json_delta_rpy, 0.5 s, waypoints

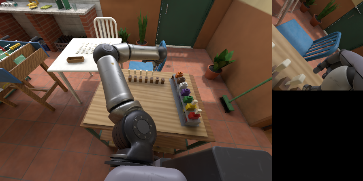R -23 -665 941, 0 1 -100, -5 -100 -1, 16, tips 13 19 104, 12 60 106, 5 36 62, -8 34 55. Base. Head -85 52. Camera 56 -78 1419, 5 -61 -79, -100 -9 0

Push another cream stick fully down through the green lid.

{"arm": {"position": {"x": 5.3, "y": -4.4, "z": -32.7}, "rotation": {"roll": -0.3, "pitch": -0.6, "yaw": 2.0}, "thumb": {"thumb_x": 0.4, "thumb_y": -0.1, "thumb_z": 0.0}, "index": {"index_x": 0.6, "index_y": -0.7, "index_z": -0.1}, "middle": {"middle_x": -0.4, "middle_y": 0.2, "middle_z": -0.1}, "ring": {"ring_x": -0.5, "ring_y": 0.3, "ring_z": -0.2}}}
